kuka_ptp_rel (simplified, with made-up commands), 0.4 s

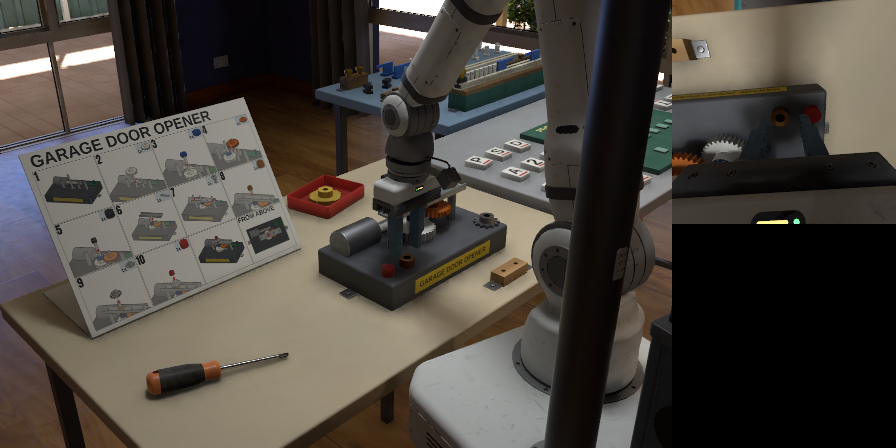R joints -9 8 138 1 34 -8, 392 53 90, 1 1 -100, -26 96 1, 37. Torso joints 398. Base. Camera -491 636 645, 80 -41 -44, -47 -88 -3

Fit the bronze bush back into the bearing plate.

PTP_REL {A1 0.45, A2 0.08, A3 0.07, A4 0.01, A5 -0.14, A6 -0.45}
